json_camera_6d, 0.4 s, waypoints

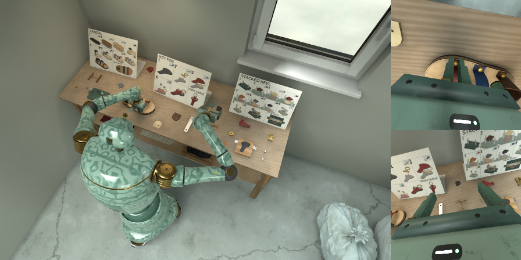R 97 -120 1503, 32 -39 87, 93 33 -19, 99. L -401 -140 1846, 0 50 87, -89 -40 23, 11. Base. Camera 1589, -1 -48 -88
{"right": {"position": [0.097, -0.120, 1.503], "rotation": [0.207, -0.863, -0.460, 0.925, 0.325, -0.194], "gripper": 0.099}, "left": {"position": [-0.401, -0.140, 1.846], "rotation": [-0.462, 0.768, -0.443, -0.887, -0.402, 0.227], "gripper": 0.011}, "base": [0.000, 0.000, 0.000]}

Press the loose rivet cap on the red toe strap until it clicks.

{"right": {"position": [0.097, -0.119, 1.503], "rotation": [0.207, -0.863, -0.460, 0.926, 0.325, -0.194], "gripper": 0.099}, "left": {"position": [-0.401, -0.138, 1.848], "rotation": [-0.462, 0.771, -0.438, -0.887, -0.402, 0.228], "gripper": 0.024}, "base": [0.000, 0.000, 0.000]}
